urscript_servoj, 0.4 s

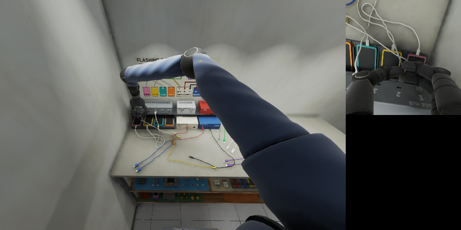R joints 99 -2 -115 63 -70 18 69, 902 140 135, 2 0 -100, 4 100 0, 1, tips 0 -14 159, 15 6 159, -15 13 161. Torso joints 754. Base. Camera 143 -14 759, 75 -12 -65, -15 -99 0
servoj([1.7314, -0.0328, -2.0154, 1.1056, -1.2261, 0.3179, 1.1992])
rq_move(254)
set_thumb([0.000, -0.014, 0.159])
set_index([0.015, 0.006, 0.159])
set_middle([-0.015, 0.013, 0.161])
set_torso([0.754])
set_base([0.000, 0.000, 0.0000])

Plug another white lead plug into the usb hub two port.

servoj([1.6909, 0.1379, -1.9212, 1.2662, -1.0451, 0.2332, 1.2792])
rq_move(255)
set_thumb([0.000, -0.007, 0.155])
set_index([0.015, 0.002, 0.157])
set_middle([-0.015, 0.007, 0.158])
set_base([0.000, 0.000, 0.0002])
